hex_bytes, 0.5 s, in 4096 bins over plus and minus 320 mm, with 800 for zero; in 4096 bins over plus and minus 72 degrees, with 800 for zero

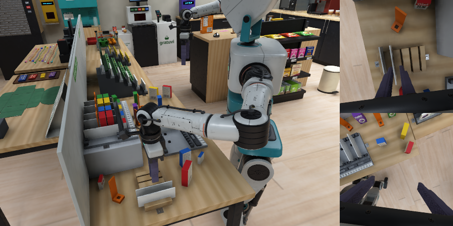R 84 415 1419, 0 100 0, 22 0 98, 128. L -74 610 630, 0 100 1, -30 -1 95, 20. Base. Camera 706, -1 49 87, 100 3 0

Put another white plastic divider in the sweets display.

8008008008008008000008117C882E800800800D88800800800
